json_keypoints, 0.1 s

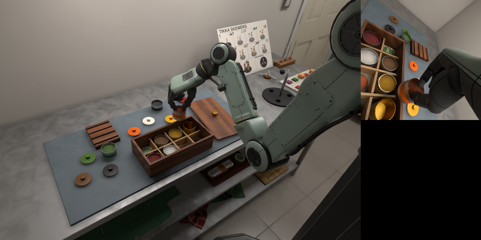R 494 -239 155, 12 -14 -98, 88 47 4, 2, tips 21 42 146, 22 73 147, 8 52 89, -13 48 80. Base. Camera 255 468 704, 24 -73 -64, -94 -35 5
{"arm": {"points": [479.4, -221.8, 273.0, 484.7, -243.9, 154.7, 503.8, -233.9, 155.6], "thumb": [20.9, 41.8, 145.8], "index": [21.6, 72.7, 147.5], "middle": [8.2, 52.3, 89.3], "ring": [-13.3, 48.5, 79.6]}, "base": [0.0, 0.0, 0.000]}

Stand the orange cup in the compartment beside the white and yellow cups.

{"arm": {"points": [451.1, -182.1, 267.0, 424.0, -221.6, 147.1, 507.0, -175.0, 150.9], "thumb": [14.9, -8.2, 146.8], "index": [14.6, 120.8, 147.5], "middle": [8.1, 52.5, 89.6], "ring": [-13.3, 48.5, 79.7]}}
